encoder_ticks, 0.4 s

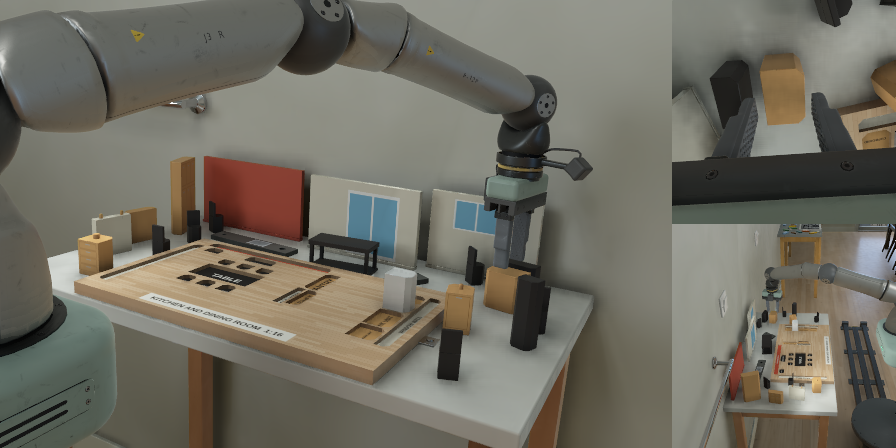R joints 11 72 -34 42 34 73 66, 703 -273 82, 0 0 -100, -98 17 0, 46. Torso joints 529. Base. Camera -236 -490 360, 85 46 -25, 49 -87 5
2172,2871,1657,2528,2436,2873,2796,46,529,0,0,2048

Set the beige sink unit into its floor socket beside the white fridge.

2175,2893,1664,2527,2439,2851,2795,46,529,0,0,2048
